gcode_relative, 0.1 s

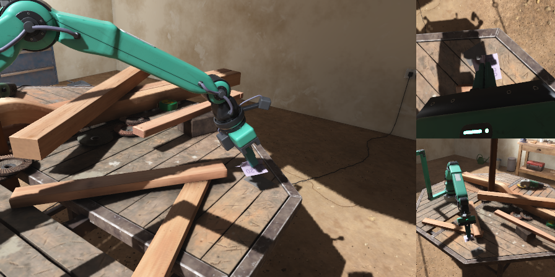R 589 -398 98, 42 -29 -86, -56 -83 0, 2. Camera -50 -668 469, 77 48 -42, 55 -83 5

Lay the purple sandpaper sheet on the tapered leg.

G91 G1 X0.1 Y0.0 Z0.8 A0.0 B0.0 C0.0 S1.4
